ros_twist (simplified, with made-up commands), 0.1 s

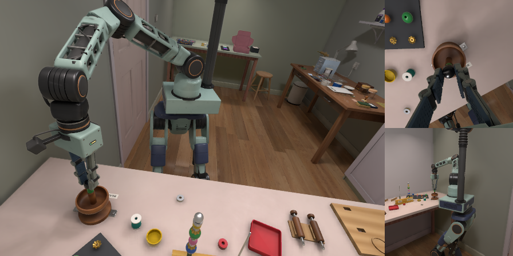R 499 -362 930, 1 0 -100, -58 -81 0, 24. Base. Camera 915 -210 1389, -80 24 -55, 21 97 13

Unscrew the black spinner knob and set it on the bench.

twist: {linear: {x: 0.000, y: 0.000, z: 0.000}, angular: {x: 0.05, y: 0.02, z: -0.56}}
gripper: {position: 0.039}
cmd_vel: {linear: {x: 0.000, y: 0.000}, angular: {z: 0.00}}
